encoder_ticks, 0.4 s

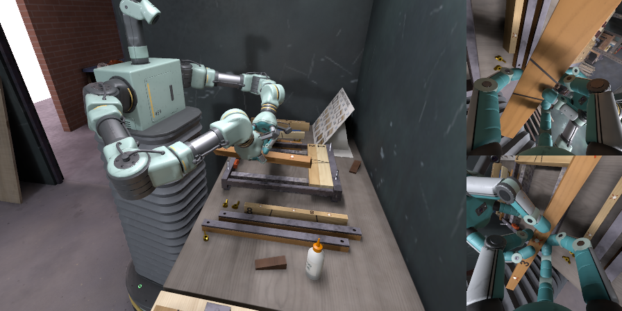R joints 74 37 -72 105 -101 72 -49, 490 -19 233, 0 69 -72, 0 -72 -69, 16, tips 0 -29 147, 10 7 143, -3 7 146. L joints 76 39 -78 107 -96 59 15, 490 2 238, 5 -76 -65, 86 -30 42, 53, tips 0 32 145, 40 -23 147, -24 -10 144. Torso joints 433. Base. Camera 759 -761 663, -38 79 -48, 91 42 -3
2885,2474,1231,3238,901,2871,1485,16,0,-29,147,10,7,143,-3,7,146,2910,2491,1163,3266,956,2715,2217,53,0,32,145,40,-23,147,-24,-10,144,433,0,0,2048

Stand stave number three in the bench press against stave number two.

2884,2475,1232,3239,902,2870,1484,44,0,-36,147,23,14,146,-28,17,146,2910,2491,1164,3267,957,2714,2217,35,0,21,142,12,-7,138,-10,-6,138,433,0,0,2048
